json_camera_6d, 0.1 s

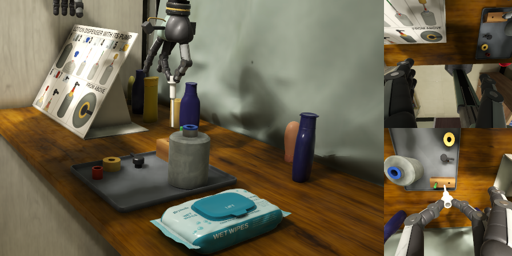R -48 -134 1078, -9 95 31, -67 -29 69, 11, tips 0 -15 144, 23 83 143, 0 14 147, -23 83 143. L -326 -317 1155, -5 96 26, 51 25 -83, 126, tips 0 76 145, 23 -74 147, 0 -74 147, -23 -74 147. Base. Camera 389, 5 -96 -26
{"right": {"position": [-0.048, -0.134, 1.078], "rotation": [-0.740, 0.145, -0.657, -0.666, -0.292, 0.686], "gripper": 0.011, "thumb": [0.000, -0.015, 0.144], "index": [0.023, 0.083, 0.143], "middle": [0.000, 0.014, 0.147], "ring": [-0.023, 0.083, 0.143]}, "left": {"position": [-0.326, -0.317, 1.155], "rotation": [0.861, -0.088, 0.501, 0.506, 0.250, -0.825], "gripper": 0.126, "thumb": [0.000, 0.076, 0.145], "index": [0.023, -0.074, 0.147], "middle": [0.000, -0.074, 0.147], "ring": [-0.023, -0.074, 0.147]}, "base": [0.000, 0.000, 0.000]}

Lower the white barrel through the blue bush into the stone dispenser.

{"right": {"position": [-0.035, -0.158, 1.037], "rotation": [-0.740, 0.141, -0.658, -0.666, -0.291, 0.687], "gripper": 0.000, "thumb": [0.000, -0.006, 0.141], "index": [0.023, 0.079, 0.145], "middle": [0.000, -0.004, 0.139], "ring": [-0.023, 0.079, 0.145]}, "left": {"position": [-0.326, -0.317, 1.154], "rotation": [0.861, -0.089, 0.501, 0.506, 0.252, -0.825], "gripper": 0.126, "thumb": [0.000, 0.076, 0.145], "index": [0.023, -0.074, 0.147], "middle": [0.000, -0.074, 0.147], "ring": [-0.023, -0.074, 0.147]}, "base": [0.000, 0.000, 0.000]}
